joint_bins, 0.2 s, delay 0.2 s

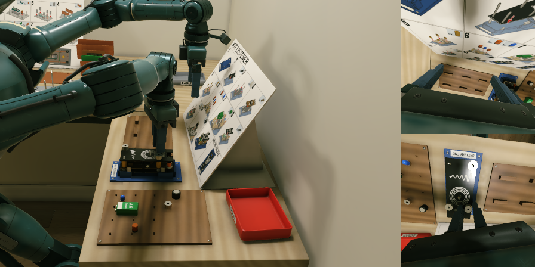R joints 109 -1 -105 81 -69 78 60, 427 81 65, 0 1 -100, -31 95 0, 21. L joints 112 44 -101 80 105 -98 35, 524 273 155, 0 0 -100, 0 -100 0, 110. Torso joints 284. Base. Camera 409 -849 584, 12 88 -46, 99 -9 7

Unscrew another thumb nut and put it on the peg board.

135 126 119 128 138 121 216 49 128 128 128 128 128 128 128 255 128 128 128 128
